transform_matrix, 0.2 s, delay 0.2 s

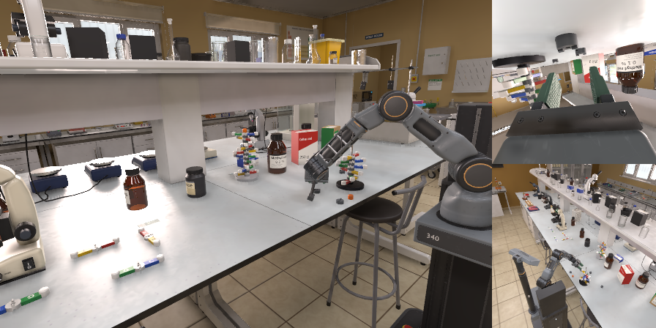R 161 -520 966, -70 -50 -51, 57 -82 0, 50. Base. Camera 1141 218 1369, -60 -76 -26, -78 63 -5
matrix: 0.419 0.574 -0.704 0.161 0.291 -0.819 -0.495 -0.520 -0.860 0.003 -0.510 0.966; gripper: 0.050
base: 0.000 0.000 0.000

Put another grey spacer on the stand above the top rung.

matrix: 0.410 0.580 -0.704 0.160 0.287 -0.815 -0.504 -0.520 -0.866 0.005 -0.500 0.960
